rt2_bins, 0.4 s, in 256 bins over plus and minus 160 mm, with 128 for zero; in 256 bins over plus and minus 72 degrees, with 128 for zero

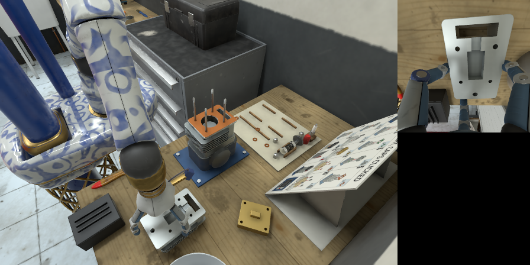R 21 -422 64, -1 1 -100, -51 -86 -1, 106, tips 0 -34 149, 56 49 144, -65 37 147. Base. Camera -11 -678 622, 36 58 -73, 82 -57 -4

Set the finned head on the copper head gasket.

0 128 128 128 128 128 128 90 128 128 128 128 128 128 128 128 128 128 128 128
